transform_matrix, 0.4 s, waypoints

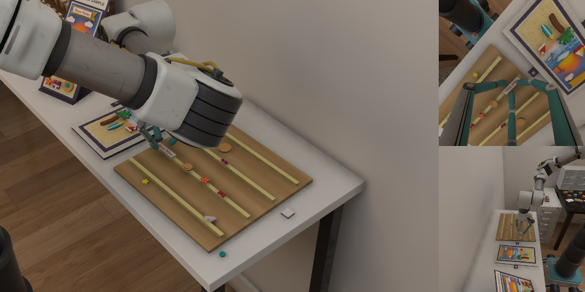R 442 13 50, 0 0 -100, 95 33 0, 26, tips 0 -19 200, 17 10 199, -17 10 199. Base. Camera -70 -912 925, 45 62 -65, 81 -59 0
matrix: -0.325 0.946 0.003 0.442 0.946 0.325 0.000 0.013 0.000 0.003 -1.000 0.050; gripper: 0.026; thumb: 0.000 -0.019 0.200; index: 0.017 0.010 0.199; middle: -0.017 0.010 0.199
base: 0.000 0.000 0.000

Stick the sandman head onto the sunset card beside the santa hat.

matrix: -0.588 0.809 -0.001 0.453 0.809 0.588 -0.002 -0.065 0.000 -0.002 -1.000 0.053; thumb: 0.000 -0.020 0.200; middle: -0.017 0.011 0.200
